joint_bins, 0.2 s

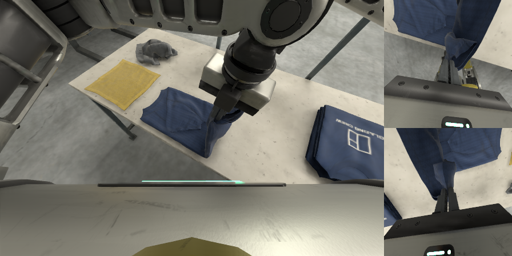R joints 88 45 -77 103 92 -93 -93, 457 -165 1084, 7 13 -99, 49 86 15, 5. L joints 96 -2 -85 107 96 -101 80, 280 -62 1082, 6 12 -99, -49 -86 -14, 2. Torso joints 484. Base. Head 0 62. Camera 104 0 1338, 47 0 -88, 0 -100 0

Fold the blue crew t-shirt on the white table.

127 135 129 133 128 128 130 15 128 124 128 125 127 128 124 0 128 128 128 132 128 128
